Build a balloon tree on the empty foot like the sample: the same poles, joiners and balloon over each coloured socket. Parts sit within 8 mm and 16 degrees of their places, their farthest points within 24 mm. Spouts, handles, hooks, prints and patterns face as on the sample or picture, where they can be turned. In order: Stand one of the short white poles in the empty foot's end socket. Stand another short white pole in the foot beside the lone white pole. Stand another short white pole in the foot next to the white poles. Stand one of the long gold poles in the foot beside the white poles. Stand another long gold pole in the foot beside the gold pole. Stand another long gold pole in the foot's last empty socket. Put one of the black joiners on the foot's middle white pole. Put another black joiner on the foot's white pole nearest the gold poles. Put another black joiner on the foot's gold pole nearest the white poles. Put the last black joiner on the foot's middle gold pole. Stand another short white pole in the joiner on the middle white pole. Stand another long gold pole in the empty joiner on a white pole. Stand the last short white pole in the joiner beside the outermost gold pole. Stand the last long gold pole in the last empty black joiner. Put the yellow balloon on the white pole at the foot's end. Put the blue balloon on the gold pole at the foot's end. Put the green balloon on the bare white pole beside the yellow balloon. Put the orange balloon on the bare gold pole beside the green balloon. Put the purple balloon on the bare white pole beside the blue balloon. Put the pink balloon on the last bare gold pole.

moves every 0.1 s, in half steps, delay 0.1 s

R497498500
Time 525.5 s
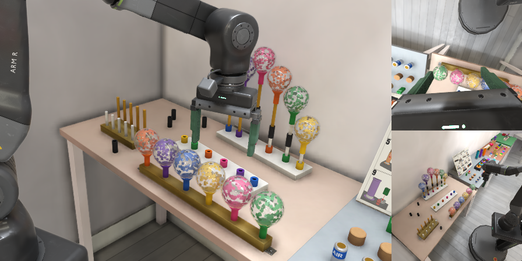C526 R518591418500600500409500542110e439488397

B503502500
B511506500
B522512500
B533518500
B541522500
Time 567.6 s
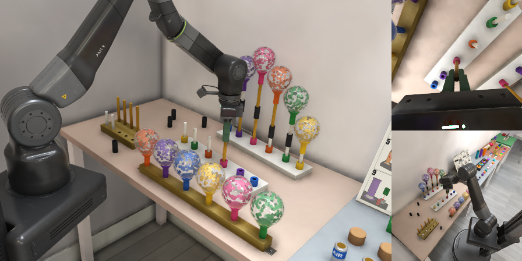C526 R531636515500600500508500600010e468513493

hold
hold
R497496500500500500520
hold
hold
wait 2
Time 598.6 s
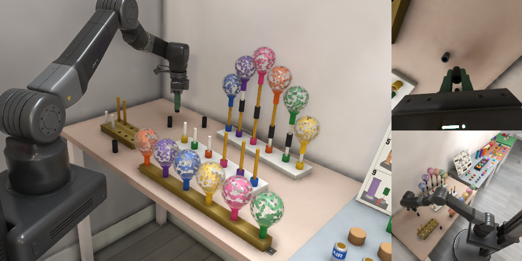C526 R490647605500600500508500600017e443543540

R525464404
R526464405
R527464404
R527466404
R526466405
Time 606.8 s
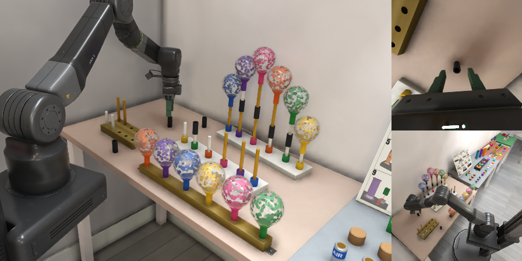C526 R482651601500600500508500600050e440537538

hold
R499510499
R499524499
R499536499
R499542499
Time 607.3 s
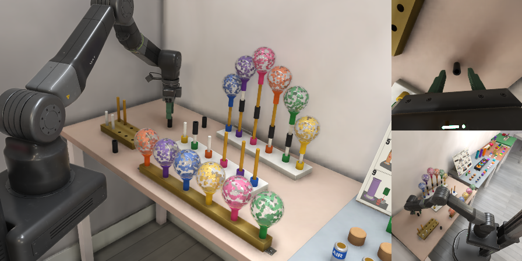C526 R482655601500600500508500600050e440539539

R499536499
R500526500
R500514497
hold
hold
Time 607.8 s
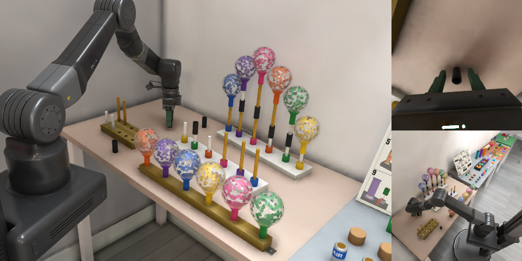C526 R482662601500600500508500600050e441544542

hold
R500498500500500500460
R500498500500500500460
R499498499500500500460
R499498499500500500460
R499498499500500500473
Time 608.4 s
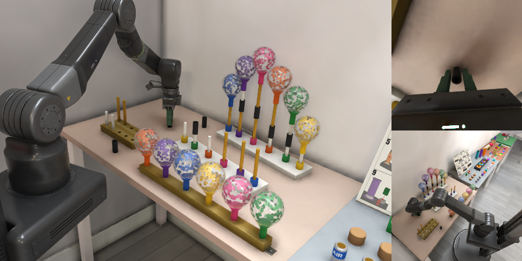C526 R482662601500600500508500600027e441544542

hold
R500496497
R500484497
R500468497
R504452493
R512444481
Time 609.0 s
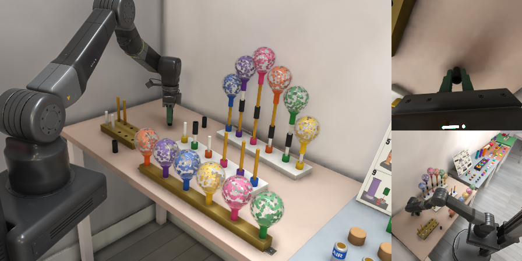C526 R482659601500600500508500600018e441542541

R530444454
R547450429
R555454421
R555456418
R556458416
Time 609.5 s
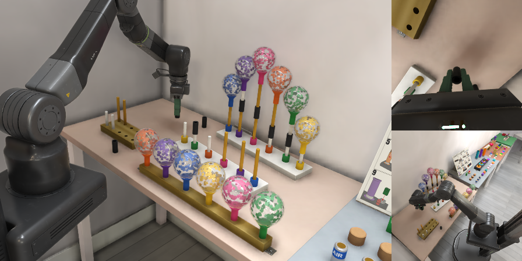C526 R491645587500600501508500600018e445529530

R556458416
R554458416
R552458415
R551460414
R548464411
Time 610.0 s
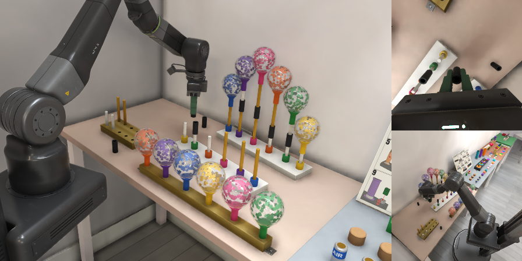C526 R507634564500600501508500600017e452517515

R542470406
R534476402
R525484407
R517492416
R508504440
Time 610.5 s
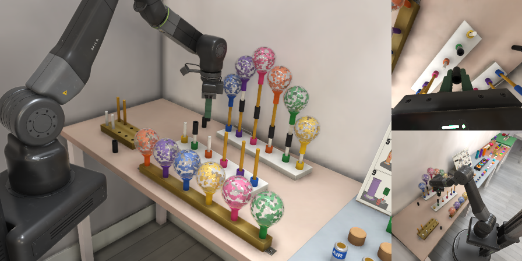C526 R518626539500600501508499600017e456509501

R502512467
R501510487
hold
R496498499
hold
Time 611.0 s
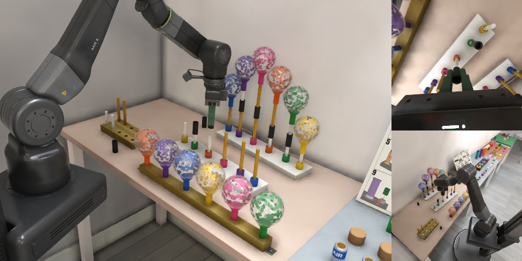C526 R520628530500600500508500600017e458508497

hold
hold
hold
R497498500
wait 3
R497518500
R497534500
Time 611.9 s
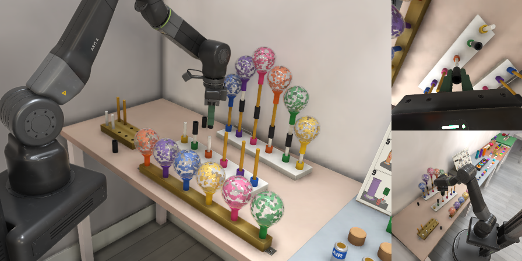C526 R519629530500600500508500600017e458508497

R499536501
R499530499
R499522499
R499514499
R497514500
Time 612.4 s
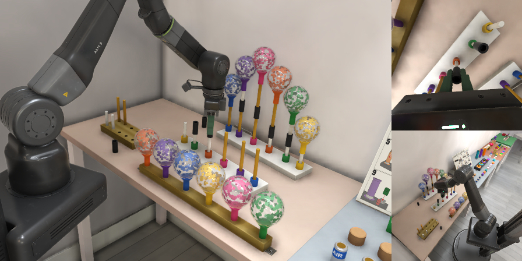C526 R519637530500600500508500600017e461512500

R497518500
R497520500
R497522500
R497520500
R497518500
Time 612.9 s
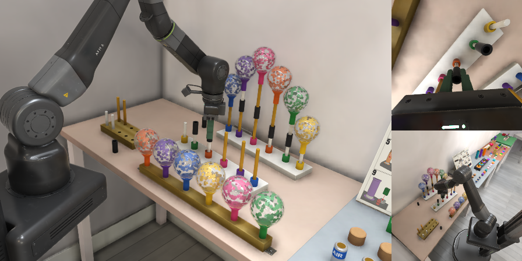C526 R519641530500600500508500600017e463514502

R497518500
R497524500
R497526500
R497528500
R499530499
R499532499
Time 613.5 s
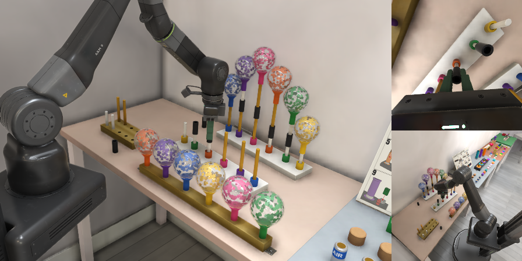C526 R519642530500600500508500600017e463515502

hold
hold
R497522500
R497514500
R497506500
R497498500
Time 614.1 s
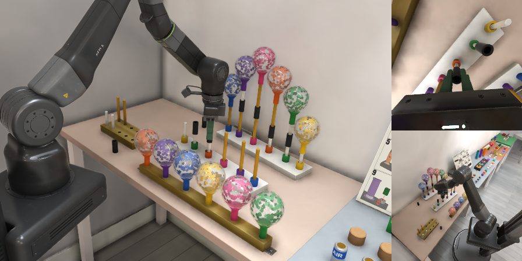C526 R519642530500600500508500600017e463515502

hold
R497496500
hold
hold
R499496499500500500520
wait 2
